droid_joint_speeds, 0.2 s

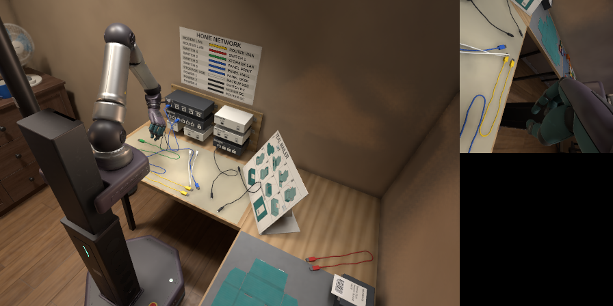R joints -25 46 -6 100 -10 79 124, 363 77 206, -46 14 -88, -32 -95 2, 4, tips 15 33 123, 16 59 124, 6 44 74, -10 40 65, -22 39 59. Torso joints 782. Base. Camera -411 -650 997, 71 29 -64, 45 -89 9

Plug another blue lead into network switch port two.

[-0.10, 0.44, 0.25, -0.62, 0.38, 0.59, 0.06, 0.86, -0.002, -0.024, 0.008, -0.005, 0.029, 0.006, -0.001, 0.003, 0.005, 0.000, 0.000, 0.000, -0.002, -0.002, 0.005, 0.000, 0.000, 0.000, 0.00]
